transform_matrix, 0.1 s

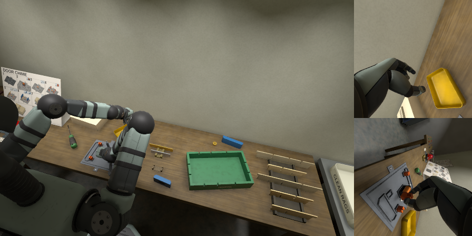R 397 47 85, 47 5 -88, -3 100 4, 4, tips 13 28 104, 13 52 106, 6 38 53, -8 36 47. L 619 22 149, 7 29 -96, -98 20 -1, 25, tips 12 -13 105, 13 -65 106, 5 -37 62, -8 -34 55. Base. Camera -40 -421 972, 67 15 -72, 26 -96 5
right matrix: -0.884 -0.031 0.467 0.397 -0.009 0.999 0.050 0.047 -0.468 0.040 -0.883 0.085; gripper: 0.004; thumb: 0.013 0.028 0.104; index: 0.013 0.052 0.106; middle: 0.006 0.038 0.053; ring: -0.008 0.036 0.047
left matrix: -0.187 -0.980 0.067 0.619 -0.938 0.198 0.285 0.022 -0.293 -0.010 -0.956 0.149; gripper: 0.025; thumb: 0.012 -0.013 0.105; index: 0.013 -0.065 0.106; middle: 0.005 -0.037 0.062; ring: -0.008 -0.034 0.055
base: 0.000 0.000 0.000

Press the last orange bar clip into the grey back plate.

right matrix: -0.883 -0.032 0.468 0.395 -0.008 0.999 0.052 0.050 -0.469 0.042 -0.882 0.062; gripper: 0.000; thumb: 0.014 0.039 0.100; index: 0.014 0.040 0.102; ring: -0.008 0.035 0.047
left matrix: -0.187 -0.980 0.067 0.619 -0.937 0.199 0.286 0.022 -0.294 -0.010 -0.956 0.149; thumb: 0.013 -0.013 0.105
